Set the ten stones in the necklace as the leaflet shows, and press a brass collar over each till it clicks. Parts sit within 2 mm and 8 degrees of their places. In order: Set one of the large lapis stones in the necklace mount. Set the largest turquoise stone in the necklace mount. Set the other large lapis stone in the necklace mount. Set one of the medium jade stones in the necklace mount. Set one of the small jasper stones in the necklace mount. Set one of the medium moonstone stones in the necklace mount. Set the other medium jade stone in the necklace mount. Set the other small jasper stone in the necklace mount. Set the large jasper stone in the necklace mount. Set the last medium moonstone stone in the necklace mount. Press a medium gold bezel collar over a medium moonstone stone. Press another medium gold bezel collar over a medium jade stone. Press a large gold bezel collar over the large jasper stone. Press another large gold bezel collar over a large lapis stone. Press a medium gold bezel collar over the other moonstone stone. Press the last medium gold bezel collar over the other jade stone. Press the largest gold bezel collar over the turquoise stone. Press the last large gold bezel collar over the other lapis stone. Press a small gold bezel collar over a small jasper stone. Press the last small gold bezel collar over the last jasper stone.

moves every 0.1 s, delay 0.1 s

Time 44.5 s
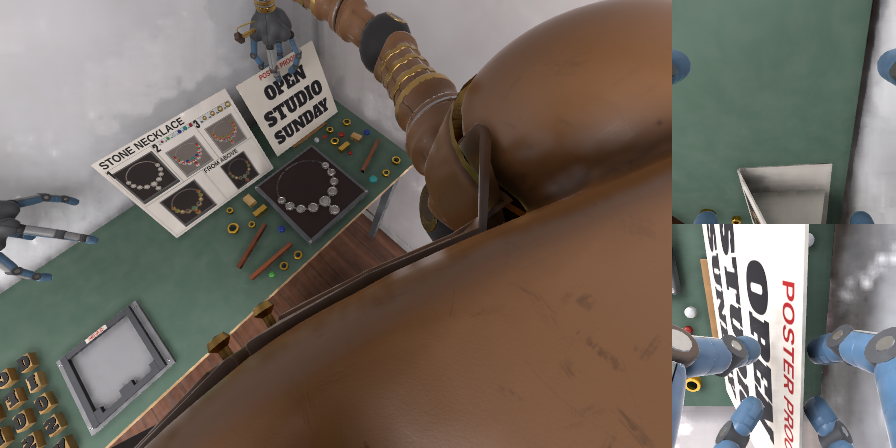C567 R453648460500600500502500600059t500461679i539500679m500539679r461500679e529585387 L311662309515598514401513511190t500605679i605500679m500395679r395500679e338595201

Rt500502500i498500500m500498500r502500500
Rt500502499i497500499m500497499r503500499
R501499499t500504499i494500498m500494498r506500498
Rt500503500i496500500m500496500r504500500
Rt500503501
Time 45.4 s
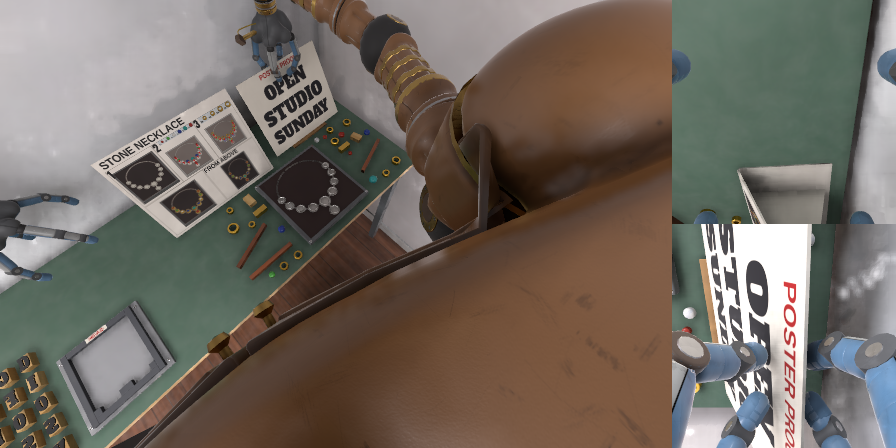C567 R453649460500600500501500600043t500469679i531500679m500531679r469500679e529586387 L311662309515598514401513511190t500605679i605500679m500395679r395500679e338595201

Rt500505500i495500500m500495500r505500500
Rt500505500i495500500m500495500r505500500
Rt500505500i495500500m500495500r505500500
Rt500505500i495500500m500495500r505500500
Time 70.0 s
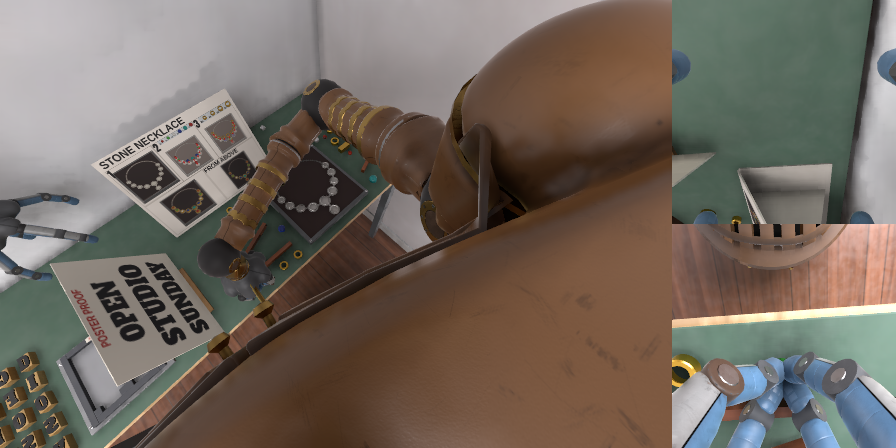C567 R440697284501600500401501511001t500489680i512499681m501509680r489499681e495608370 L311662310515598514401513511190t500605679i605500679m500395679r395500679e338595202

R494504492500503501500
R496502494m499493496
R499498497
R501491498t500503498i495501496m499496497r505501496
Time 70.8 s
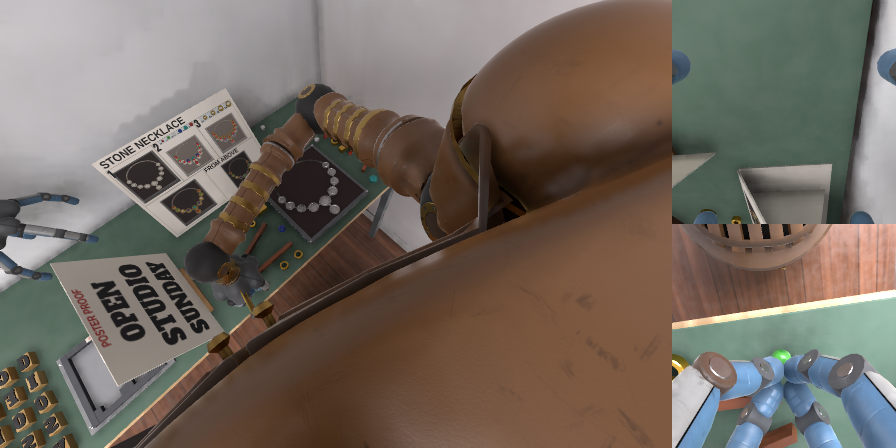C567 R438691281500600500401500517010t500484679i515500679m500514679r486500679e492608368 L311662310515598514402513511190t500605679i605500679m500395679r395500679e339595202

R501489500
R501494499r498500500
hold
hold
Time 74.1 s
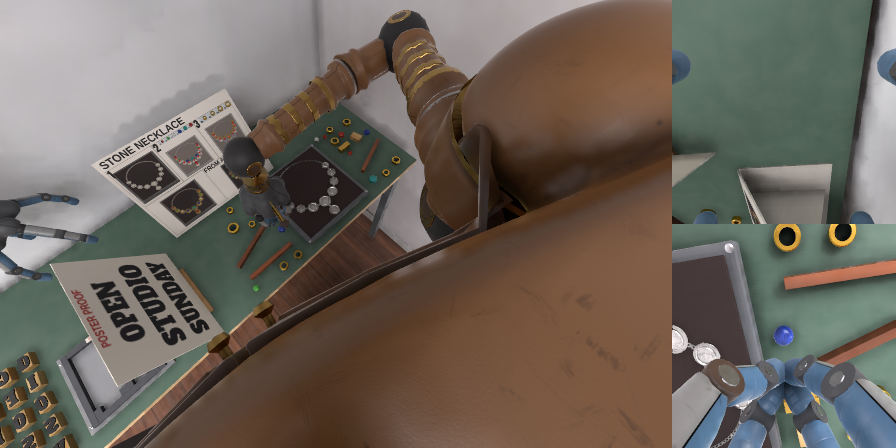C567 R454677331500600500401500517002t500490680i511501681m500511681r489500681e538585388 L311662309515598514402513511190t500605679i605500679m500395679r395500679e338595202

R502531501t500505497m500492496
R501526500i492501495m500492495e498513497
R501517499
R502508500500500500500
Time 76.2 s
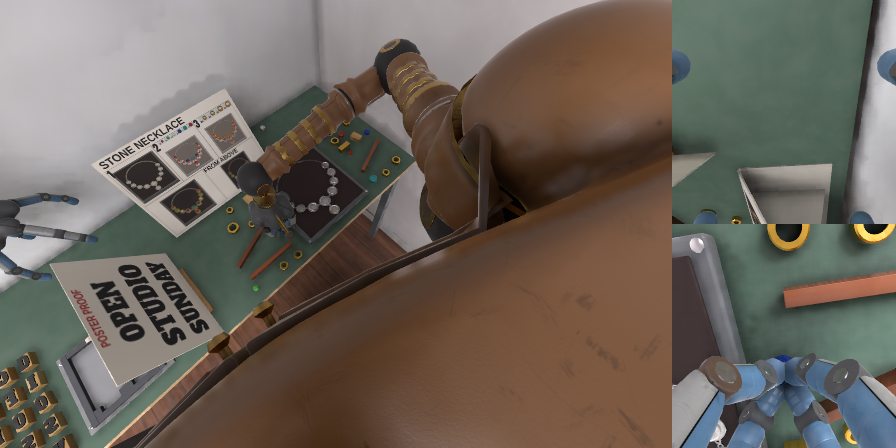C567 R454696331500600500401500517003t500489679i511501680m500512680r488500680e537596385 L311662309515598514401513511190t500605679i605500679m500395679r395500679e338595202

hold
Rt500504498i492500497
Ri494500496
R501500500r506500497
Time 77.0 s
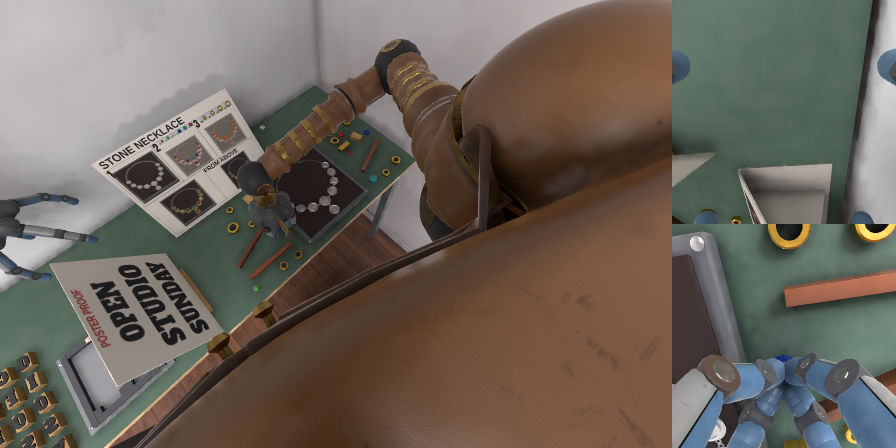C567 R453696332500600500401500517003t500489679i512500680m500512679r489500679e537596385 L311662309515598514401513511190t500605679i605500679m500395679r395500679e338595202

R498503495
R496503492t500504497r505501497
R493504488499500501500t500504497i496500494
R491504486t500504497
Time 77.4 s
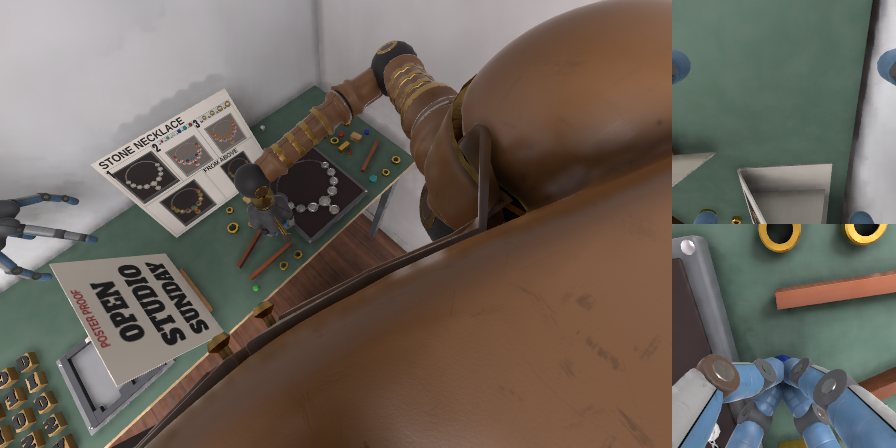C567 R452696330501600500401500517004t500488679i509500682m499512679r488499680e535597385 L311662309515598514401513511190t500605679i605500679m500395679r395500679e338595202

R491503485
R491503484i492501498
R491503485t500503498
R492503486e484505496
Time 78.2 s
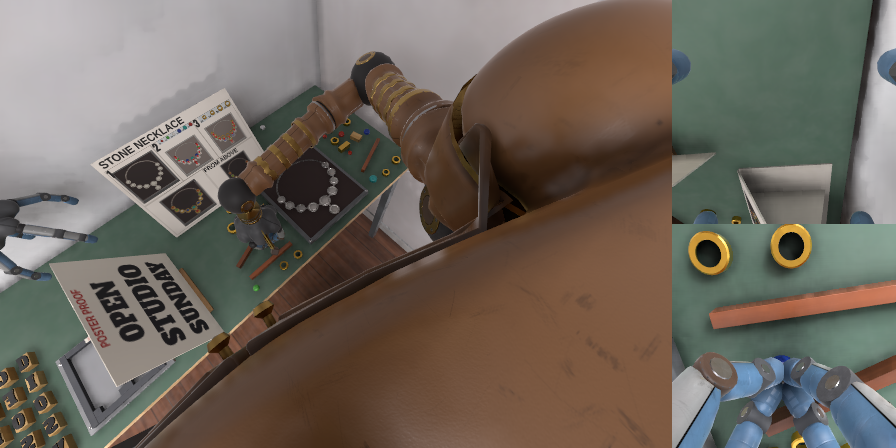C567 R445696320500600500401500517004t500488678i510500681m498511679r488499679e524601382 L311661309515598514402513511190t500605679i605500679m500395679r395500679e338594202

R501488498t500498499i503500497m500502499r499501499
R501482500t500489500i511500499m500510500r490501500
R502480500t500485500i516500500m500515500r485501500
R502481500i513500501
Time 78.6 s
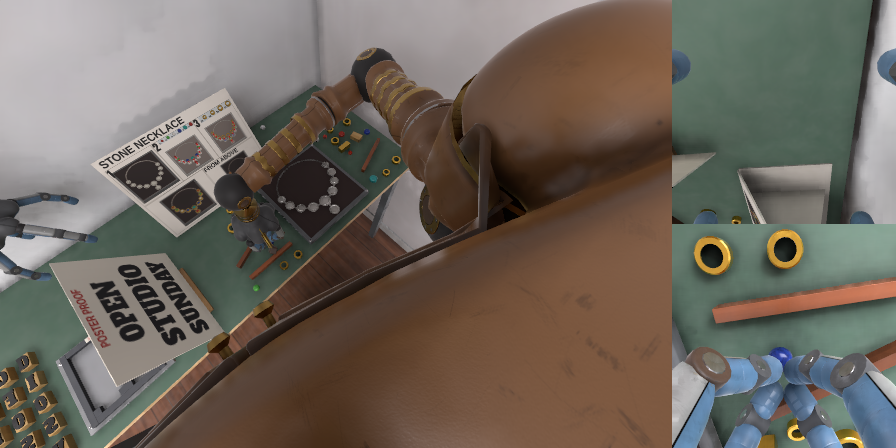C567 R444690319500600500401500517016t500481678i516500679m499517678r483500679e524599383 L311661309515598514402513511190t500605679i605500679m500395679r395500679e338594202

R501485500t500496500i507500500m500507500r493500500
R501490500i501500500m501501500r499500500
Rt500502501e496493501
R501499500i499500500m501498500
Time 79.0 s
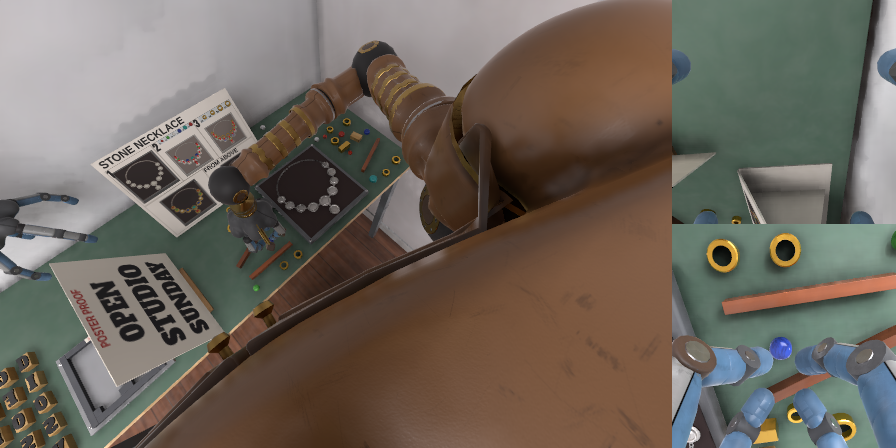C567 R444684319500600499401500517033t500474678i526500679m499526678r474501679e525596384 L311661309515598514402513511190t500605679i605500679m500395679r395500679e338594202

Ri499500500r501500500
Rt500501500i499500500r501500500
R502499501i499500500r502500500
R504498508t500501500i499500500m500499501
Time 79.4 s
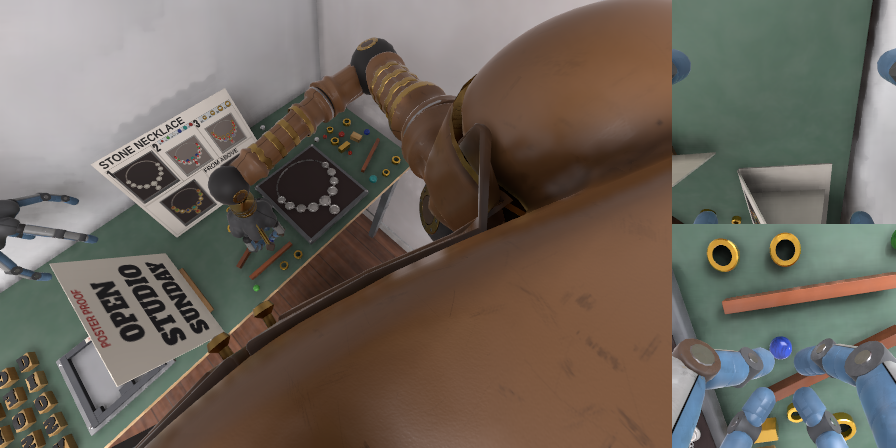C567 R444685319500600499401500517029t500476679i525500679m500524678r475501679e524595384 L311662309515598514402513511190t500605679i605500679m500395679r395500679e338595202

R507496518501500500500
R510491531t500501500i499500500m500498500
R513487540t500501500
R514484546501500499500m500499500
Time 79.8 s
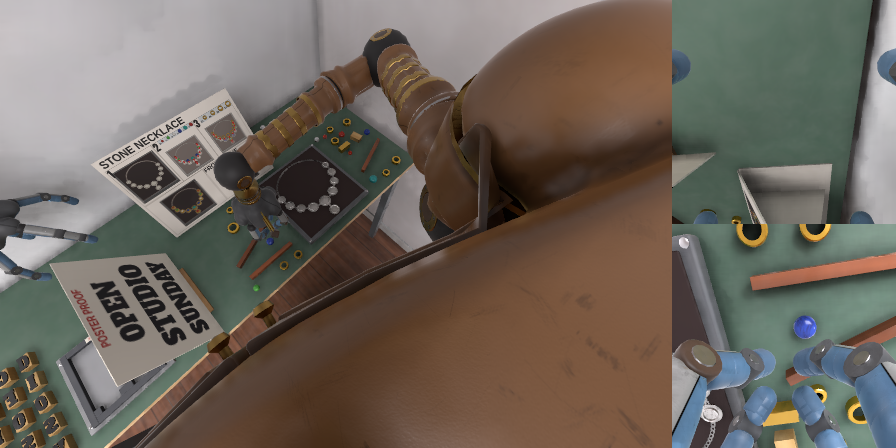C567 R447682327500600500401500517027t500476679i524500679m500524679r477501679e531592386 L311662309515598514402514511190t500605679i605500679m500395679r395500679e338595202

R514482548
R513482549502500499500e527477505
R514485549e527476504
R515488550502500499500e526480502
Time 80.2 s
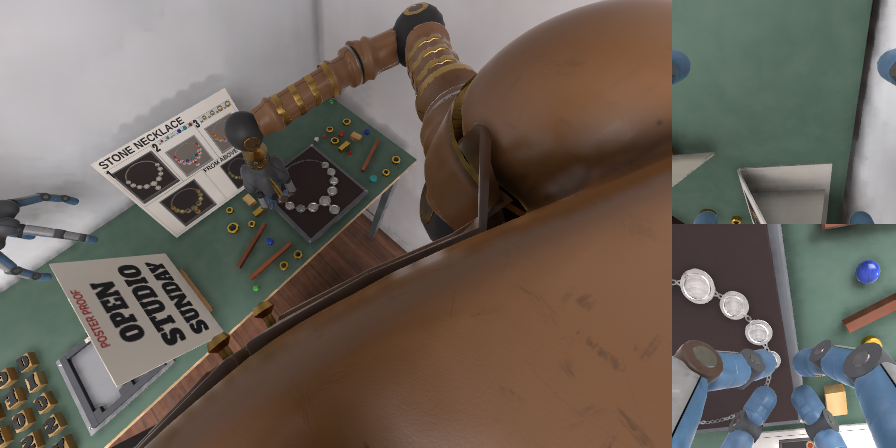C567 R453674351501600502401501516026t500477679i523500679m500523679r477501679e545582389 L311661309515598514402513511190t500605679i605500679m500395679r395500679e338595201

R516491551e525485500
R517495550502500499500e522489499
R518498550e520492498
R518501551502500500500e517493498
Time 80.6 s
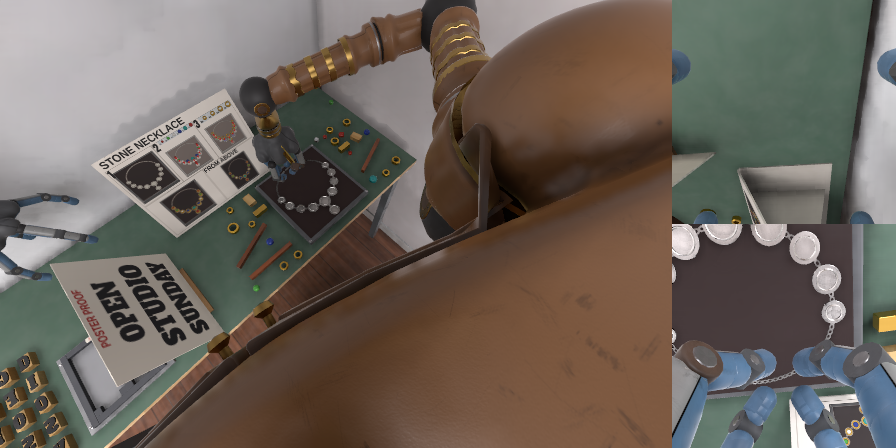C567 R460672374502600504401502516026t500477679i523500679m500523679r477501679e557575389 L311662309515598514402513511190t500605679i605500679m500395679r395500679e338595201

R518502551503500499500e515495498
R518503549503500499500e512498498
R518505549503501499500e508496499
R518506549
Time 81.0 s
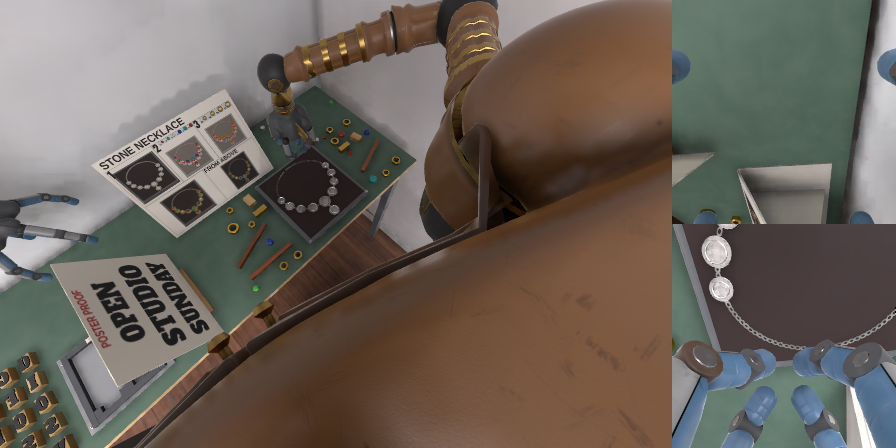C567 R467673394503600506401502516026t500477679i523500679m500523679r477501679e565572387 L311662309515598514401513511190t500605679i605500679m500395679r395500679e338595201

R518504550503500500500
R518504550503500499500
R518504550503500499500e496501501
R517504549e496499501
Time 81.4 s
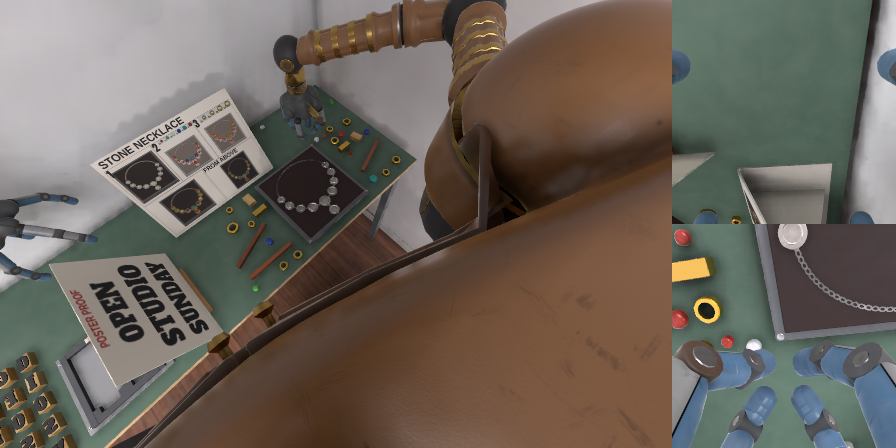C567 R476675420505599509402503517026t500477679i523500679m500523679r477501679e568572387 L311661309515598514401513511190t500605679i605500679m500395679r395500679e338594201

R517502549503500500500
R517500550503500499500
R516500550503500499500
R516500550e484505503
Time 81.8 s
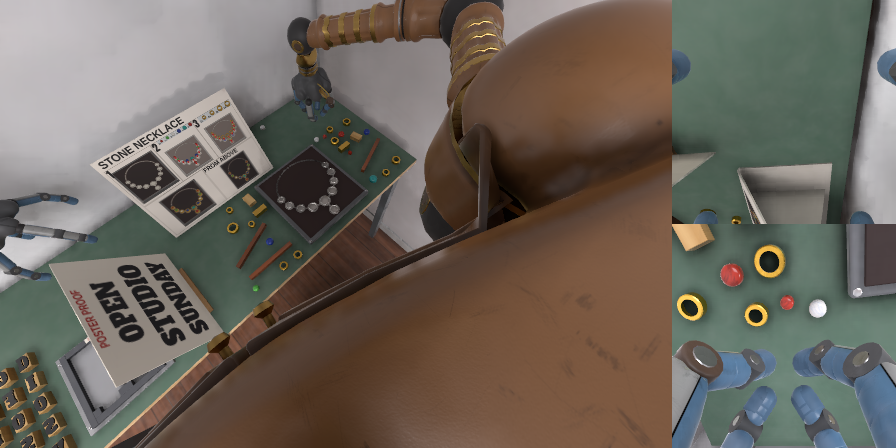C567 R483676440506599511402504517026t500477679i523500679m500523679r477501679e568572387 L311661309515598514401513511190t500605679i605500679m500395679r395500679e338594201

R516499550503500500500e481504504
R516498550e478506504
R515499548503500499500
R515499546
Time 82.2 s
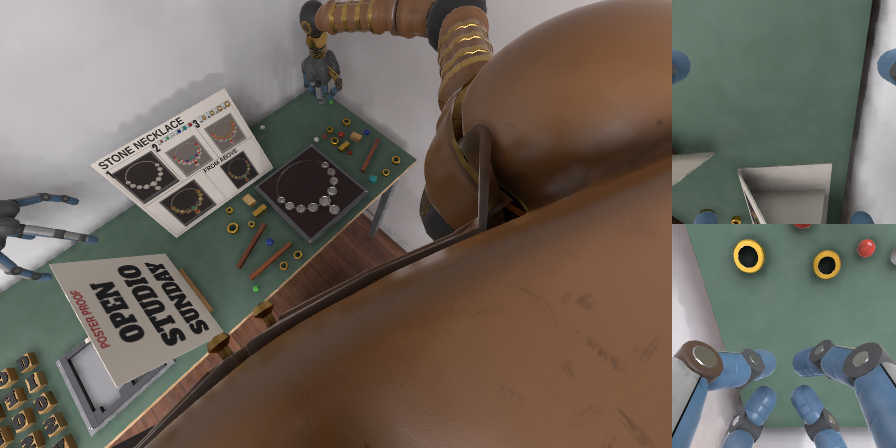C567 R492676466507599514402504517026t500477679i523500679m500523679r477501679e561574388 L311662309515598514401513511190t500605679i605500679m500395679r395500679e338595201

R513500539
R509500527
R505499516
R502500506
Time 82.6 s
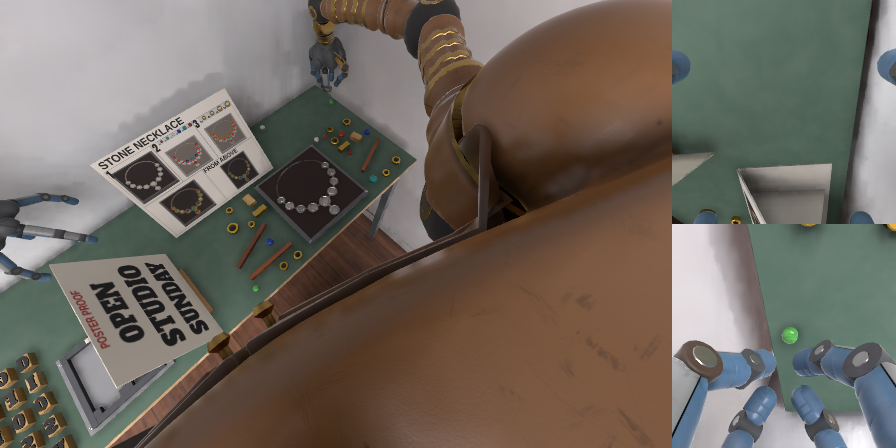C567 R497677482507599514402505517026t500477679i523500679m500523679r477501679e551578388 L311662309515598514401513511190t500605679i605500679m500395679r395500679e338595201

R500499500
hold
hold
hold
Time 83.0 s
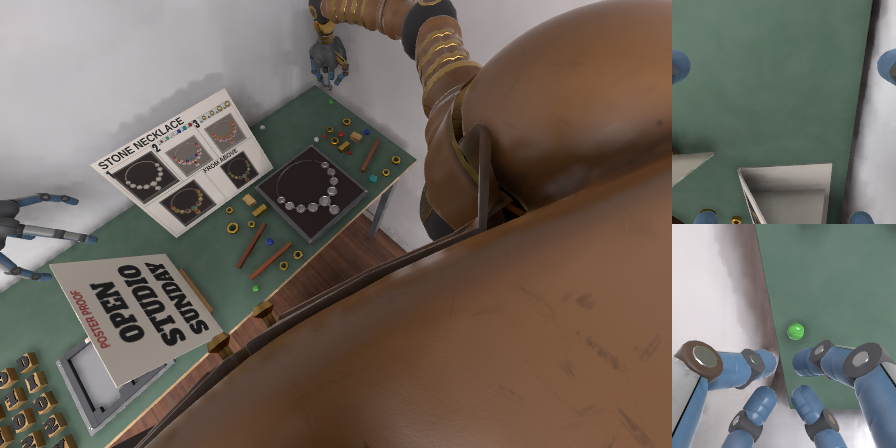C567 R497677483507599515402505517026t500477679i523500679m500523679r477501679e550579389 L311661309515598514401513511190t500605679i605500679m500395679r395500679e338595201

hold
R500499498
R499498498
hold
hold
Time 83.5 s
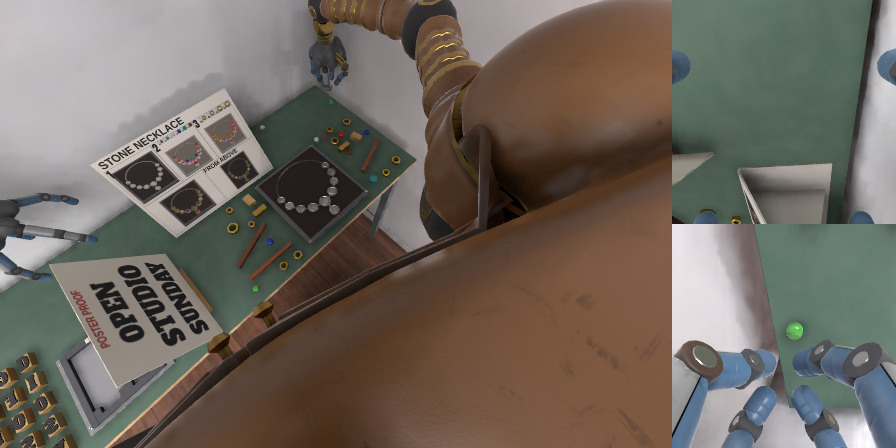C567 R497676483507599516402505517026t500477679i523500679m500523679r477501679e550579389 L311661309515598514401513511190t500605679i605500679m500395679r395500679e338595201

R501500498
R500505498
R499511497
R497516496e487509498
R497520495501500500500
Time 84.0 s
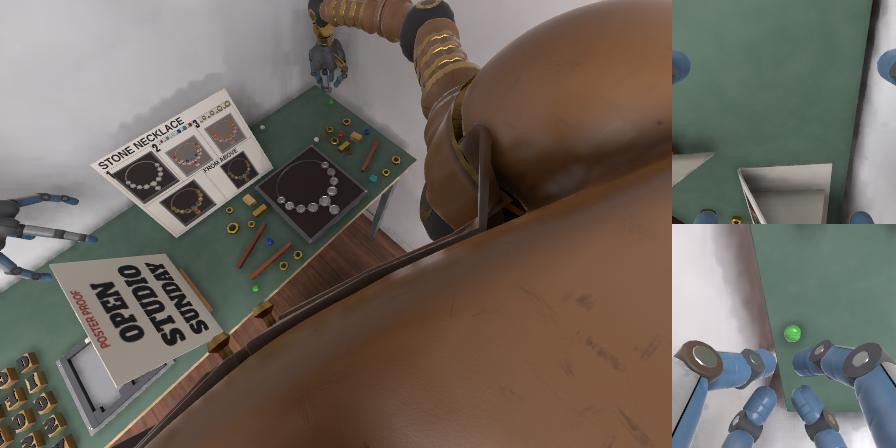C567 R496678483507599515402505517026t500477679i523500679m500523679r477501679e549580388 L311661309515598514401513511190t500605679i605500679m500395679r395500679e338595201

R500523498
R504523501
R505517502
R504510501
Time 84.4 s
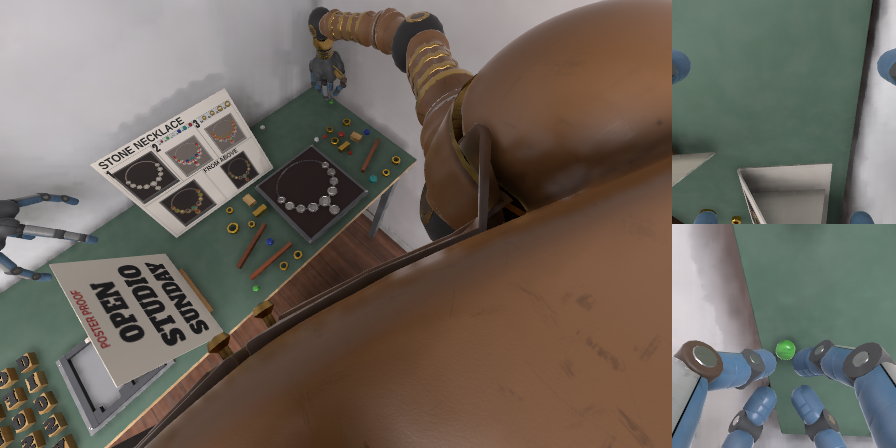C567 R496688482508598516402505517026t500477679i523500679m500523679r477501679e545586387 L311662309515598514401513511190t500605679i605500679m500395679r395500679e338595201

R503503500
R501500498
hold
hold
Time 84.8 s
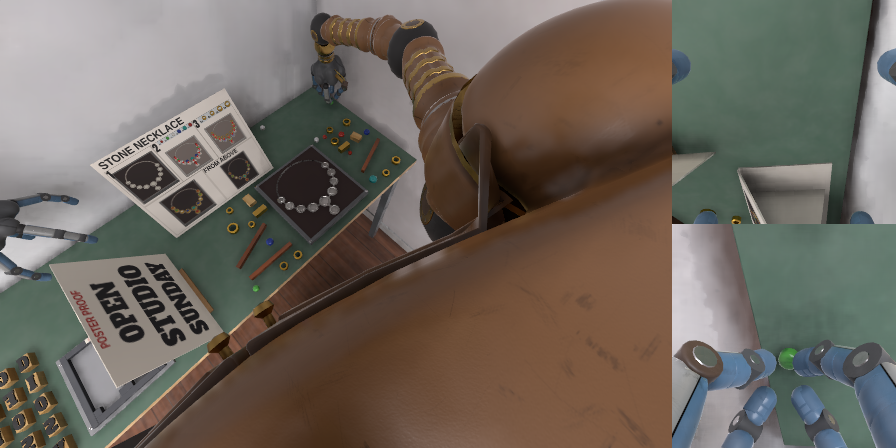C567 R497693483507598516402505517026t500477679i523500679m500523679r477501679e544588387 L311661309515598514401513511190t500605679i605500679m500395679r395500679e338595201

hold
R501501499
R501503499
R500504498
R500505498
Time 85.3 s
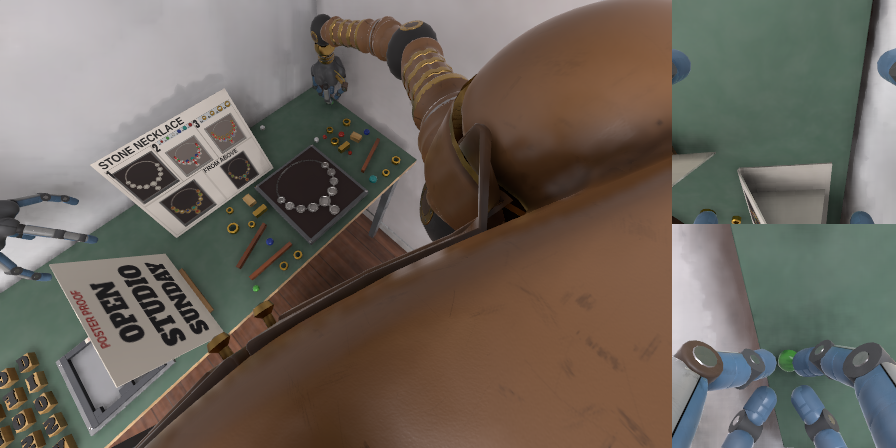C567 R497694483507598516402505517026t500477679i523500679m500523679r477501679e544589387 L311662309515598514401513511190t500605679i605500679m500395679r395500679e338595201

R501505498
R501504498
R500503499
R500504499
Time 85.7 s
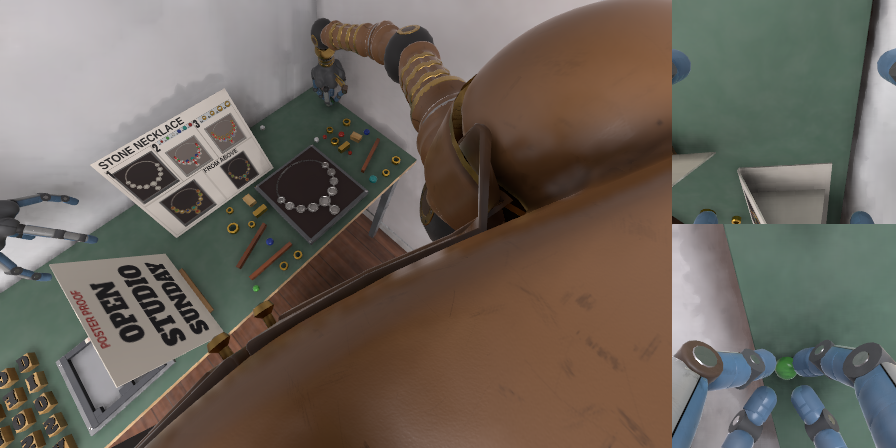C567 R497696483507598516402505517026t500477679i523500679m500523679r477501679e543591386 L311662309515598514401513511190t500605679i605500679m500395679r395500679e338595201

R501504498
R502504498
R501505498
R501506498
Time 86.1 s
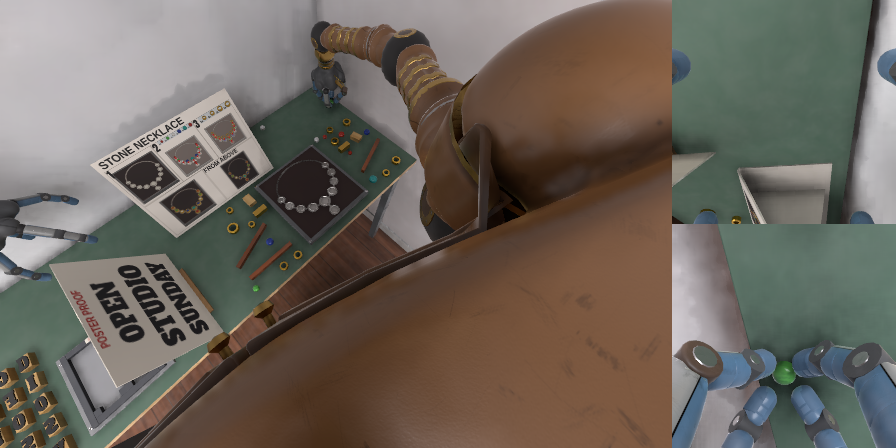C567 R497698483507598516402505517026t500477679i523500679m500523679r477501679e541592386 L311662309515598514401513511190t500605679i605500679m500395679r395500679e338595201

R502498499i502500501
hold
Ri502500501
hold
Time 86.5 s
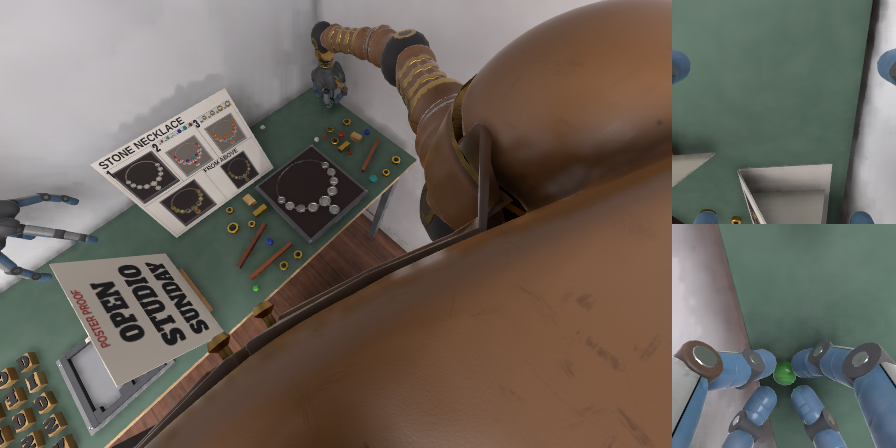C567 R497698483507598516402505517026t500477679i522500678m500522679r477501679e541592386 L311662309515598514402513511190t500605679i605500679m500395679r395500679e338595201

R501499498
hold
hold
R500499498
R501498497t500504500i498500501m500497500r504499500
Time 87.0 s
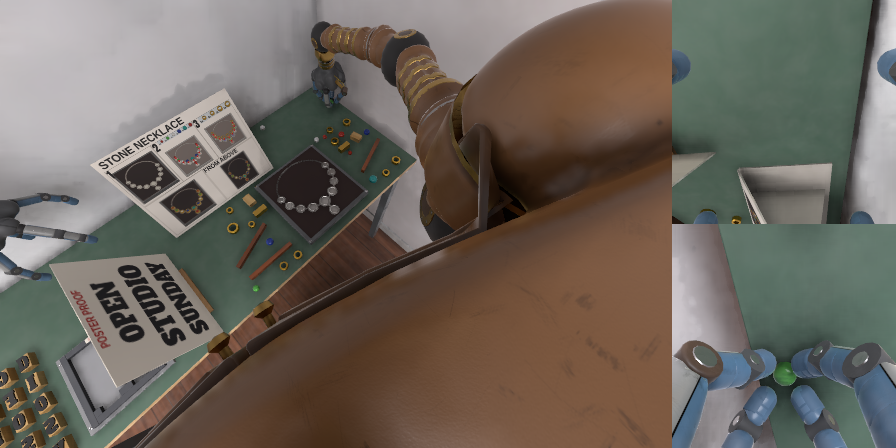C567 R497698483507598516402505517026t500477679i522500678m500522679r477501679e541592386 L311662309515598514401513511190t500605679i605500679m500395679r395500679e338595201

Rt500503499i497500499m500496498r504499498
Rt500503498i496500498m500495498r504500498
R500499499t500502498i496500498m500495498r504500498
R500499497t500502499m500497499
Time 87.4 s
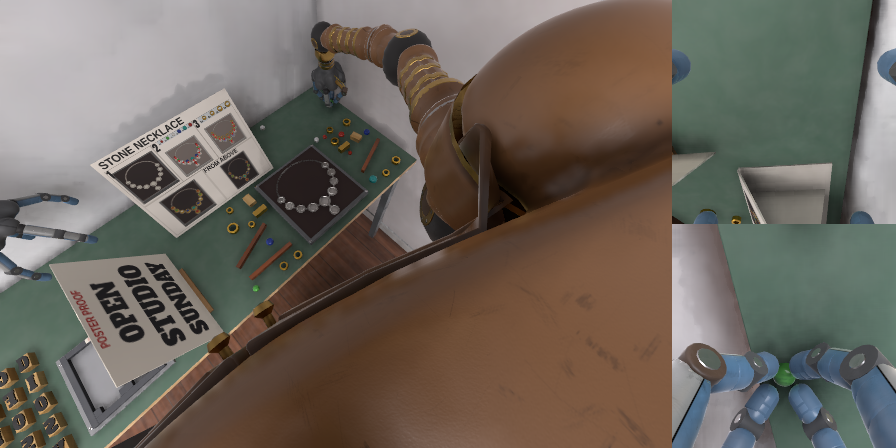C567 R497698482507598516402505517019t500481678i519500678m500519678r481500677e542592386 L311661309515598514401513511190t500605679i605500679m500395679r395500679e338595201

R501499494498500501500t500500502i501500502m500502502r499500502
R502499491496500501500t500499500i500500501m501500500r499500500
R501499488496500502500t500499500i499500500m500499500r501500500
R501500485496500502500t500499501i501500501m500502501r499500501
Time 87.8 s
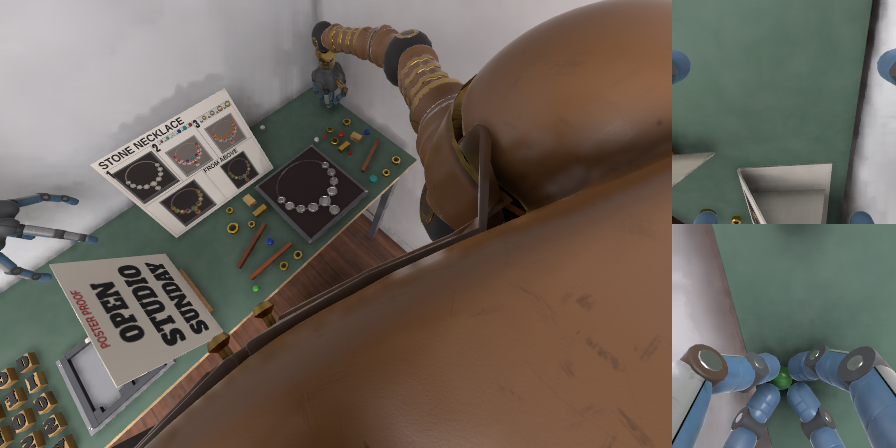C567 R497698481507599513402504517017t500481678i518500678m500518678r481500678e542592386 L311662309515598514401513511190t500605679i605500679m500395679r395500679e338595201

R502500485495500502500r499500502
R502500485494500503500t500500501m500502501
R502501485494500503500
R502502486495500502500
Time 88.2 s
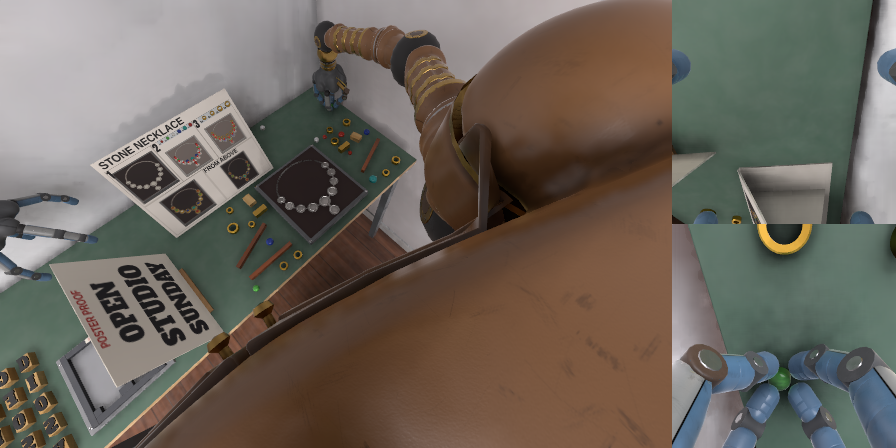C567 R497698475503600507401502517019t500480679i519500679m500519679r480500679e547592386 L311661309515598514401513511190t500605679i605500679m500395679r395500679e338595201

R501503487496500502500
R501503489496500501500t500497500i504500500m500504500r496499501
hold
Rr495499501
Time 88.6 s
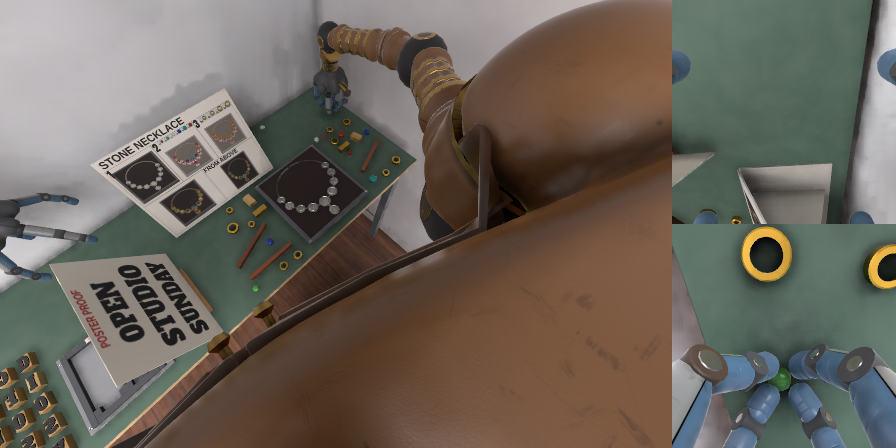C567 R497698470500600501401500517020t500480679i520500679m500520679r480501679e550593386 L311662309515598514401513511190t500605679i605500679m500395679r395500679e338595201

Rt500499500r498500500
R501497499i501500500
R501494499r499500500
R501490499
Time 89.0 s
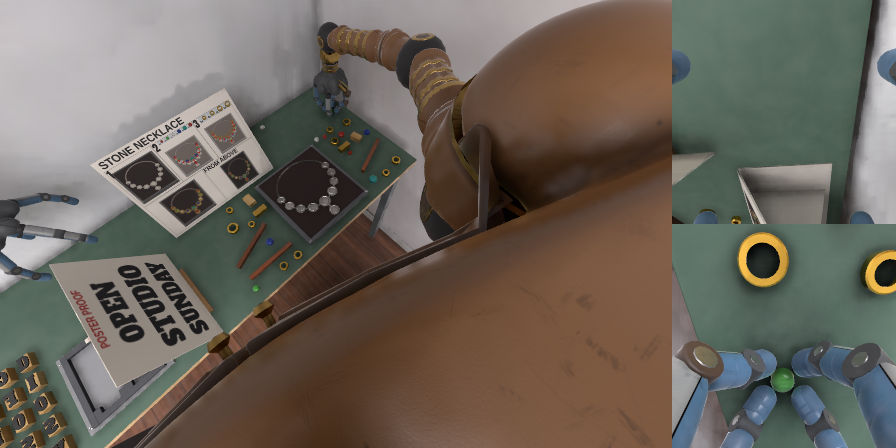C567 R497699470501600500401501517025t500478679i522500679m500523679r477500679e550593385 L311662309515598514401513511190t500605679i605500679m500395679r395500679e338595201

R501485498r501500500e499491502
R500481499
R500479499
R500480499
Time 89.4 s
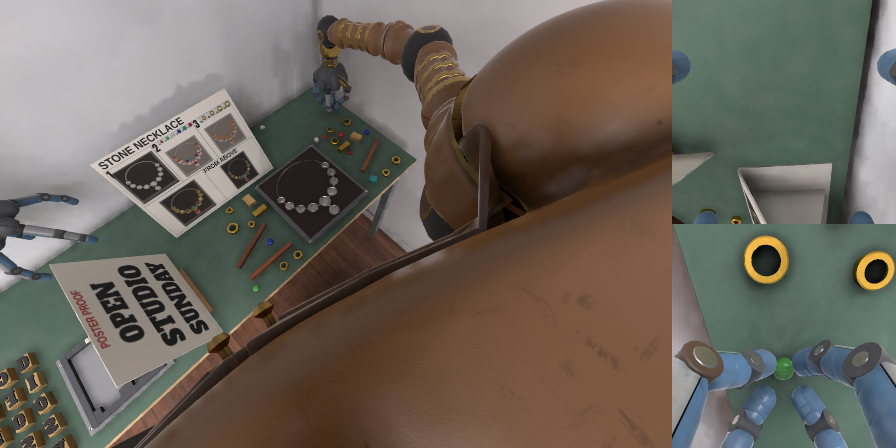C567 R497693470501600500401501517026t500477679i523500679m500523679r477500679e552590386 L311661309515598514401513511190t500605679i605500679m500395679r395500679e338595201

R501485499
R501491498
hold
R501498499
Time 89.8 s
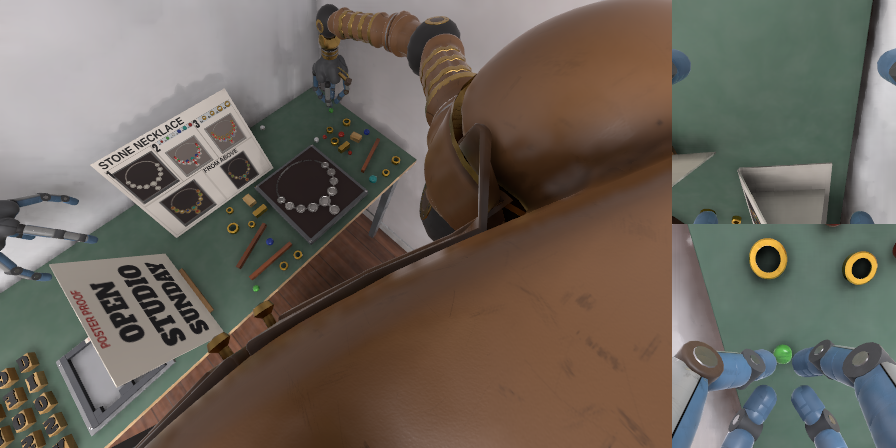C567 R497687469501600500401501517026t500477679i523500679m500523679r477500679e555586387 L311662309515598514401513511190t500605679i605500679m500395679r395500679e338595201

hold
hold
R492498496501500501500
R483497493501499501500
R472491489501498501500e484496503
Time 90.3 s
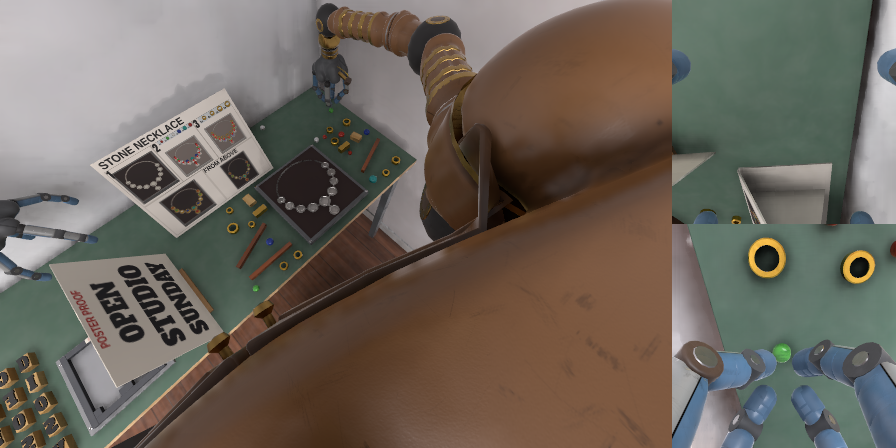C567 R496686469500600500401500517026t500477679i523500679m500523679r477500679e555586387 L311662309515598514401513511190t500605679i605500679m500395679r395500679e338595201

R462485486502498501500e483491503
R455483483503497502500e483492503
R453486482503496502500e480495502
R452492482503496502500e475499501
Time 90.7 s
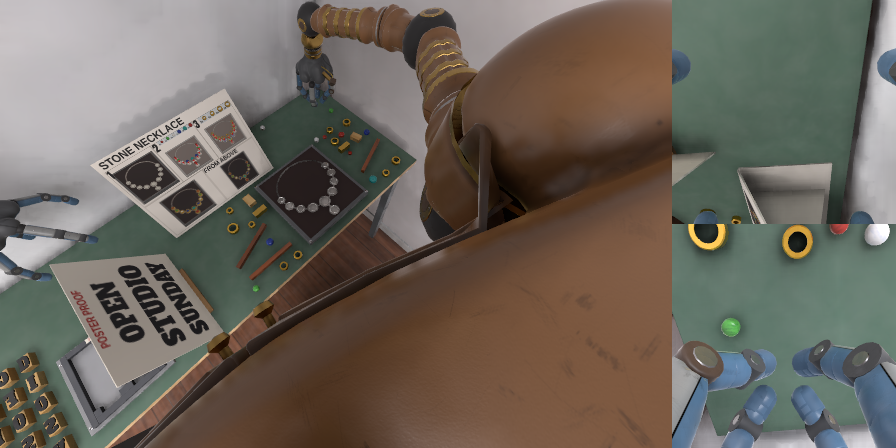C567 R482682465499600503401498514026t500477679i523500679m500523679r477500679e551583388 L311662309515598514401513511190t500605679i605500679m500395679r395500679e338595201

R450499482503496503500e471504500
R451505482504496503500e470507499
R451507481504496503500e469508498
R451509482504496503500e465508497
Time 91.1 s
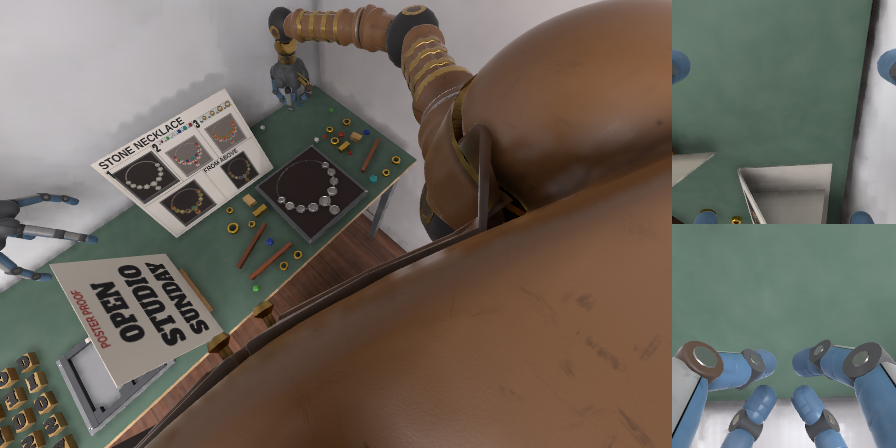C567 R457681457495600508400494507026t500477679i523500679m500523679r477500679e541583388 L311662309515598514401513511190t500605679i605500679m500395679r395500679e338595201

R452510482504496502500e463509495
R456509483503496502500e463510494
R461509484502497502500e467509492
R472507489
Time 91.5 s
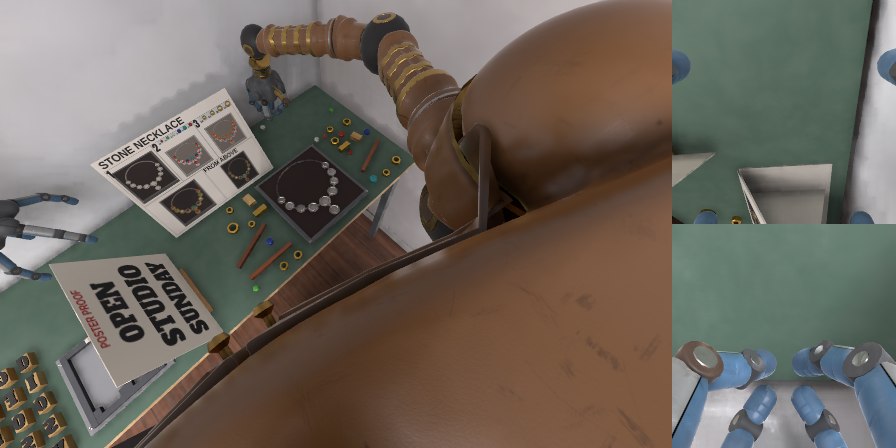C567 R435685450491599513400491500026t500477679i523500679m500523679r477500679e527586387 L311661309515598514402513511190t500605679i605500679m500395679r395500679e338594201

R484504493501499501500
R494501497
R500500498501500501500
R502499499
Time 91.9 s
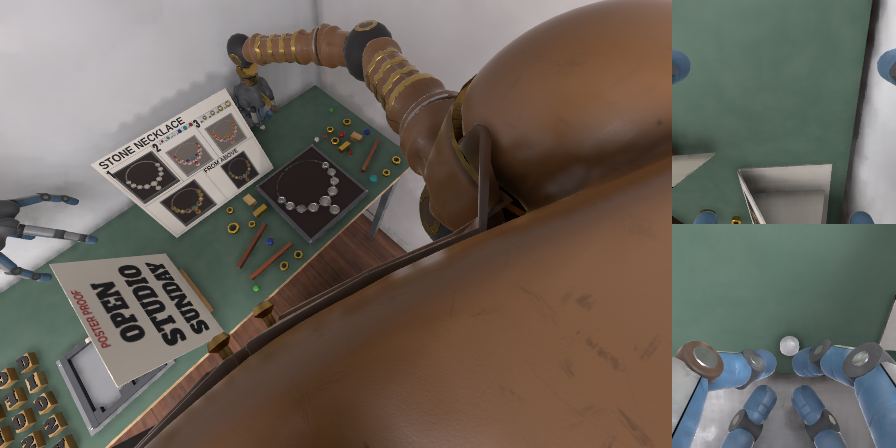C567 R426688447490599514400490498026t500477679i523500679m500523679r477500679e520588385 L311662309515598514402513511190t500605679i605500679m500395679r395500679e339595201

hold
hold
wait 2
R502499500
hold
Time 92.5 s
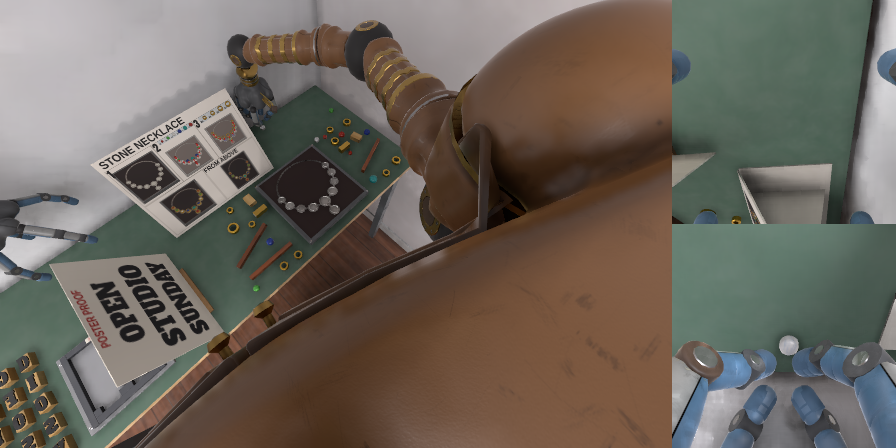C567 R426688446490598515401490498026t500477679i523500679m500523679r477500679e521588385 L311662309515598514402513511190t500605679i605500679m500395679r395500679e338595201

hold
R502499499
hold
R501503499
R500508498
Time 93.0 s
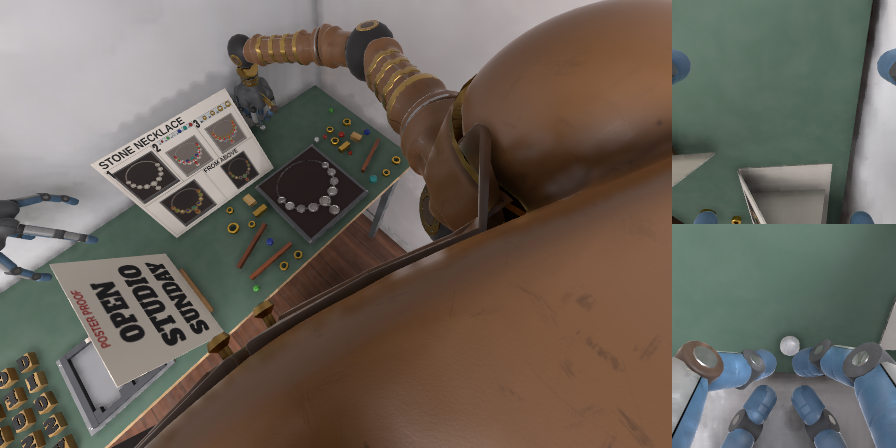C567 R426688447490598515401490498026t500477679i523500679m500523679r477500679e521588385 L311662309515598514402513511190t500605679i605500679m500395679r395500679e338595201

R500513497
R500515497
R500514498
R500512499
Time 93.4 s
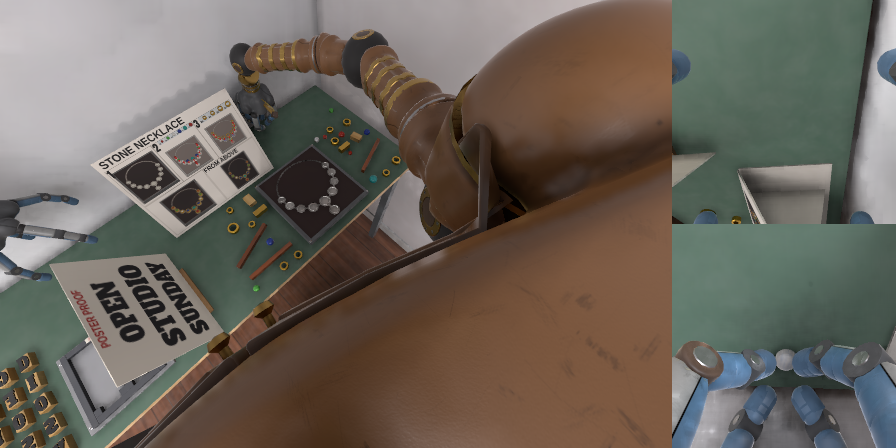C567 R426694446490598514401490499026t500477679i523500679m500523679r477500679e519591384 L311662309515598514401513511190t500605679i605500679m500395679r395500679e338595201

R501510499
R502506500
R502502499
R501500499
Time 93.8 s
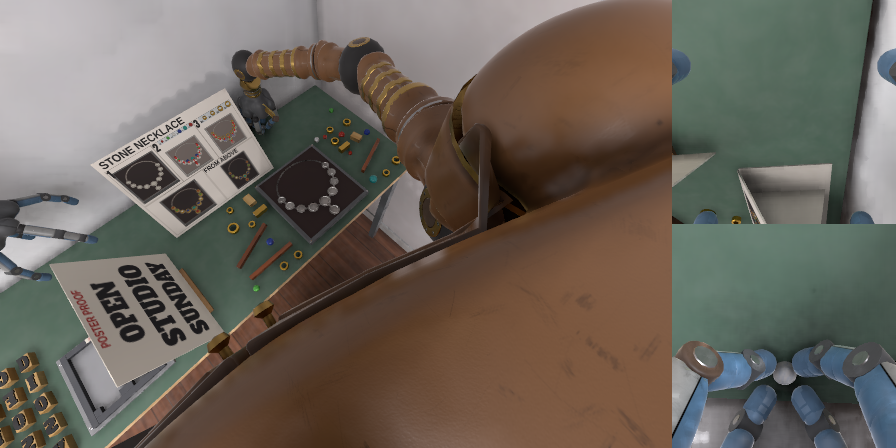C567 R426698446490598515401490498026t500477679i523500679m500523679r477500679e518594383 L311662309515598514402513511190t500605679i605500679m500395679r395500679e338595201

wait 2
Rt500501500i499500500m500499500r502500500
Rt500503499i496500498m500496498r505500498
hold
Rt500502499
